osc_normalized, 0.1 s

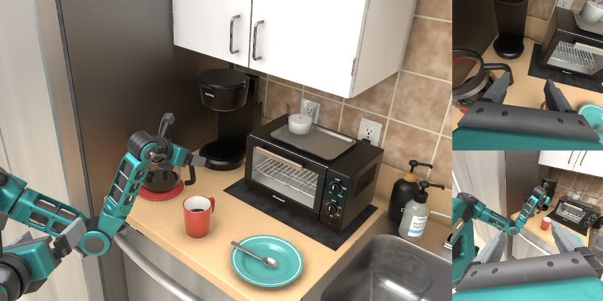R 326 -106 319, 17 95 -25, 94 -8 33, 94. L 560 376 186, 55 64 -54, 76 -65 1, 72. Camera 583 -716 838, 6 86 -50, 100 -6 3

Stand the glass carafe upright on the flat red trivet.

[0.000, 0.000, 0.000, 0.000, 0.000, 0.000, -1.00, 0.003, -0.018, 0.024, -0.021, 0.031, -0.034, -0.60]
